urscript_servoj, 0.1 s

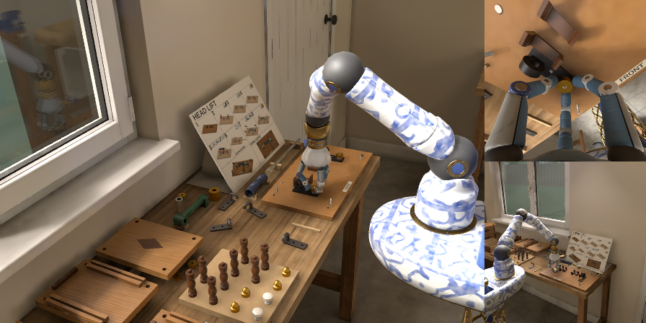R joints -21 48 -52 115 55 46 106, 455 -139 45, 0 0 -100, -99 -16 0, 25, tips 0 -22 147, 19 11 146, -15 10 145. Torso joints 519. Base. Camera -14 1174 893, 43 -77 -47, -88 -46 -5
servoj([-0.3673, 0.8448, -0.9073, 1.9989, 0.9649, 0.8055, 1.8563])
rq_move(210)
set_thumb([0.000, -0.022, 0.147])
set_index([0.019, 0.011, 0.146])
set_middle([-0.015, 0.010, 0.145])
set_torso([0.519])
set_base([0.000, 0.000, 0.0000])

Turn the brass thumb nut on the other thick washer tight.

servoj([-0.2946, 0.7839, -0.8023, 2.0000, 0.8602, 0.7404, 1.4153])
rq_move(211)
set_thumb([0.000, -0.021, 0.147])
set_index([0.017, 0.010, 0.146])
set_middle([-0.016, 0.009, 0.146])
set_base([0.000, 0.000, -0.0002])
